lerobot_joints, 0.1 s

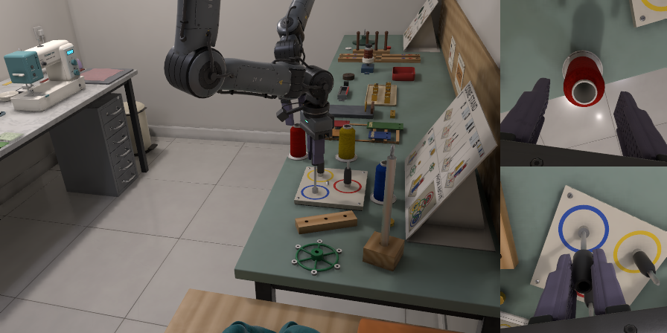R joints -13 12 -58 94 20 -76 5, 173 -8 127, 0 0 -100, -56 83 0, 20. L joints 23 57 -119 113 17 -51 -114, 75 238 136, 13 -6 -99, -44 -90 0, 66. Torso joints 776. Base. Camera 347 -1099 688, -28 84 -47, 96 28 -7
{"right_j1.pos": -12.6, "right_j2.pos": 12.1, "right_j3.pos": -58.4, "right_j4.pos": 94.1, "right_j5.pos": 20.0, "right_j6.pos": -76.5, "right_j7.pos": 5.3, "right_grip.pos": 22, "left_j1.pos": 23.0, "left_j2.pos": 56.6, "left_j3.pos": -119.4, "left_j4.pos": 113.2, "left_j5.pos": 16.7, "left_j6.pos": -51.0, "left_j7.pos": -113.9, "left_grip.pos": 71, "t1.pos": 776.3, "forward.pos": 0.0, "left.pos": 0.0, "turn_left.pos": 0.0}

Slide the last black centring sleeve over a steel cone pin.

{"right_j1.pos": -13.0, "right_j2.pos": 11.1, "right_j3.pos": -57.2, "right_j4.pos": 91.3, "right_j5.pos": 19.0, "right_j6.pos": -74.3, "right_j7.pos": 5.1, "right_grip.pos": 15, "left_j1.pos": 23.0, "left_j2.pos": 56.6, "left_j3.pos": -119.4, "left_j4.pos": 113.2, "left_j5.pos": 16.7, "left_j6.pos": -51.0, "left_j7.pos": -113.9, "left_grip.pos": 71, "t1.pos": 776.3, "forward.pos": -0.1, "left.pos": -0.1, "turn_left.pos": 0.0}
